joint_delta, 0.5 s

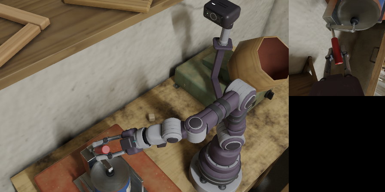R joints -7 3 39 97 43 25 -35, 331 122 223, 84 0 -54, -35 76 -54, 19. Camera 203 462 825, 5 -65 -76, -100 -8 0

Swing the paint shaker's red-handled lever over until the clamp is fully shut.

R466521518499575477455496
